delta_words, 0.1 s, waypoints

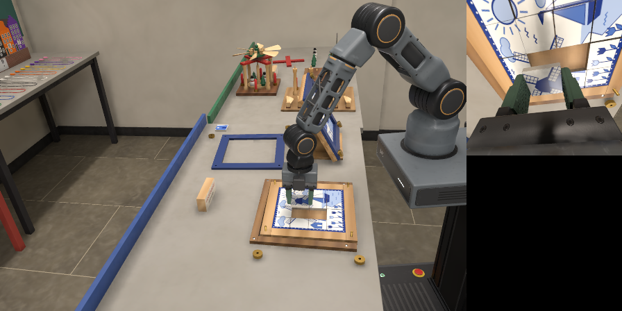R 132 702 948, 0 100 0, 98 0 -20, 49. Base. Camera 775, -4 50 87, 100 9 0

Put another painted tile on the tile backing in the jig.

R down 15 tipaway 4 tipright 1 close 6 B500500500
